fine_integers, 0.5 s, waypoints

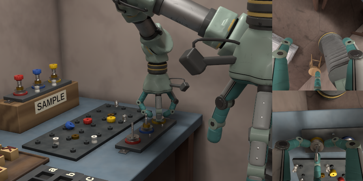R 65 -593 23, 0 0 -100, 99 -10 0, 39, tips 0 -28 132, 24 13 132, -24 13 132. L 444 86 258, 0 0 -100, 0 -100 0, 142, tips 0 82 147, 71 -41 147, -71 -41 147. Base. Camera 826 362 468, -56 -78 -28, -81 59 -2
6513,-59266,2303,23331,21033,-48,3946,0,-2850,13199,2406,1318,13215,-2407,1280,13205,44423,8614,25840,-31414,-25,42,14210,0,8201,14656,7109,-4105,14653,-7109,-4105,14653,0,0,0

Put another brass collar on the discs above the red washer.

6458,-59310,4850,23328,21029,-49,4123,0,-2905,13201,2548,1369,13211,-2468,1347,13200,44437,8635,25835,-31428,-28,41,14210,0,8202,14656,7109,-4105,14653,-7109,-4105,14653,10,6,1
